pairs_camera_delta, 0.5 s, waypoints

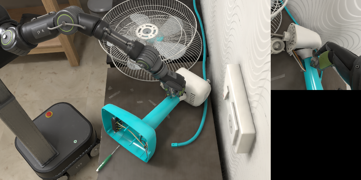R 155 11 1224, 3 74 67, 100 1 -5, 15, tips 16 29 114, 18 70 113, 6 50 71, -12 46 63, -26 44 58. Camera 1102, -13 -60 -79

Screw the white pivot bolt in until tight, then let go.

position x=-2 y=+0 z=+2 rotation rx=-19.0 ry=-27.2 rz=-50.1 thumb thumb_x=+0 thumb_y=+0 thumb_z=+0 index index_x=-1 index_y=+0 index_z=+0 middle middle_x=+0 middle_y=+0 middle_z=+0 ring ring_x=+0 ring_y=+0 ring_z=+1 little little_x=+0 little_y=+0 little_z=+0
